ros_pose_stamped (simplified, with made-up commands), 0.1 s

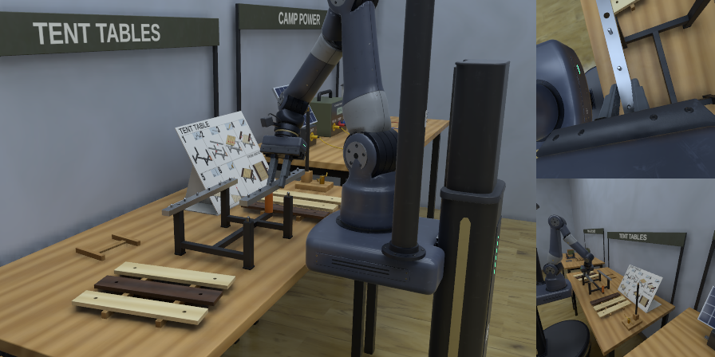R 315 -2 178, -3 51 -86, 100 3 -2, 21. Base. Camera -315 1261 563, 44 -86 -26, -89 -46 0
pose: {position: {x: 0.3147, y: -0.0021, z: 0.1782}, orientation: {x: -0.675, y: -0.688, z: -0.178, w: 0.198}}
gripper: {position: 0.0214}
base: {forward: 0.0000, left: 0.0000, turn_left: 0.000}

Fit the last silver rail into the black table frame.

pose: {position: {x: 0.3145, y: 0.0111, z: 0.1671}, orientation: {x: -0.674, y: -0.689, z: -0.181, w: 0.195}}
gripper: {position: 0.0093}
base: {forward: -0.0001, left: 0.0000, turn_left: 0.000}
